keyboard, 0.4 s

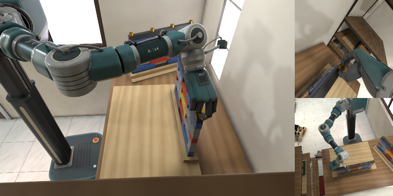R 160 444 399, -1 100 0, 31 0 -95, 22, tips 15 28 124, 24 65 125, 6 65 125, -10 40 66, -21 39 60. Base. Camera 743, -1 70 72, 100 2 0

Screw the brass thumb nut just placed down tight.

> a1 i1 q45 x1
